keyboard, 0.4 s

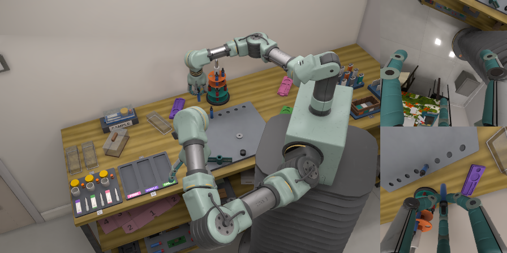R -63 1251 1406, 0 98 19, -82 -11 55, 11, tips 0 -14 146, 12 7 146, -12 7 146. L -57 966 699, 0 100 0, 36 0 93, 142, tips 0 82 147, 71 -41 147, -71 -41 147. Base. Camera 1429, -6 73 68, 100 8 0

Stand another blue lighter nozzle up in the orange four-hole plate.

R> d33 r54 w68 k1 e15 x11
